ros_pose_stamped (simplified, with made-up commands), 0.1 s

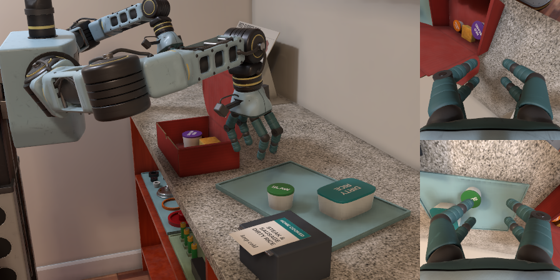R 463 -324 1015, 12 6 -99, -43 90 0, 53, tips 19 -34 130, 19 35 131, -19 35 131, -19 -35 131. L 424 218 1065, 20 -43 -88, -37 80 -47, 40, tips 19 28 131, 19 -28 131, -19 -28 131, -19 28 131. Base. Camera 106 -1283 1389, 25 91 -33, 96 -27 -3
right_pose: {position: {x: 0.4633, y: -0.3239, z: 1.0148}, orientation: {x: -0.222, y: 0.973, z: 0.017, w: 0.067}}
right_gripper: {position: 0.0529}
right_thumb: {thumb_x: 0.0189, thumb_y: -0.0345, thumb_z: 0.1305}
right_index: {index_x: 0.0186, index_y: 0.0347, index_z: 0.1310}
right_middle: {middle_x: -0.0186, middle_y: 0.0350, middle_z: 0.1308}
right_ring: {ring_x: -0.0186, ring_y: -0.0349, ring_z: 0.1309}
left_pose: {position: {x: 0.4238, y: 0.2176, z: 1.0650}, orientation: {x: -0.207, y: 0.948, z: -0.237, w: 0.053}}
left_gripper: {position: 0.0403}
left_thumb: {thumb_x: 0.0185, thumb_y: 0.0283, thumb_z: 0.1311}
left_index: {index_x: 0.0186, index_y: -0.0282, index_z: 0.1308}
left_middle: {middle_x: -0.0186, middle_y: -0.0277, middle_z: 0.1314}
left_ring: {ring_x: -0.0186, ring_y: 0.0282, ring_z: 0.1313}
base: {forward: 0.0000, left: 0.0000, turn_left: 0.000}

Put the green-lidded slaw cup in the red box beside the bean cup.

right_pose: {position: {x: 0.4926, y: -0.3663, z: 1.0071}, orientation: {x: -0.081, y: 0.994, z: 0.007, w: 0.068}}
right_gripper: {position: 0.0537}
right_thumb: {thumb_x: 0.0189, thumb_y: -0.0346, thumb_z: 0.1305}
right_index: {index_x: 0.0186, index_y: 0.0350, index_z: 0.1311}
right_middle: {middle_x: -0.0186, middle_y: 0.0347, middle_z: 0.1308}
right_ring: {ring_x: -0.0186, ring_y: -0.0346, ring_z: 0.1308}
left_pose: {position: {x: 0.4236, y: 0.2175, z: 1.0651}, orientation: {x: -0.207, y: 0.948, z: -0.237, w: 0.053}}
left_thumb: {thumb_x: 0.0185, thumb_y: 0.0289, thumb_z: 0.1308}
left_index: {index_x: 0.0186, index_y: -0.0283, index_z: 0.1308}
left_middle: {middle_x: -0.0186, middle_y: -0.0280, middle_z: 0.1315}
left_ring: {ring_x: -0.0186, ring_y: 0.0285, ring_z: 0.1314}
base: {forward: -0.0001, left: 0.0000, turn_left: 0.000}
